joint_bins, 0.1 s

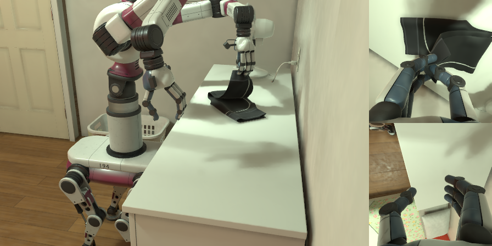R joints 140 -7 -71 125 77 -64 -110, 388 -504 976, 24 0 -97, 97 -1 24, 59, tips 0 -40 145, 23 38 147, 0 38 147, -23 38 147. L joints 112 25 85 95 -82 -82 15, 573 46 973, 7 -10 -99, -57 82 -13, 2, tips 0 7 145, 23 4 144, 0 -13 148, -23 -1 145. Torso joints 162. Camera 682 -1517 1400, -21 89 -40, 97 23 0

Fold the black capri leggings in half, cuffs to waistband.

128 128 128 128 128 128 128 121 128 128 128 128 128 128 128 128 128 128 128 128 124 120 127 118 125 131 126 0 128 128 128 128 128 128 128 128 128 128 128 128 128
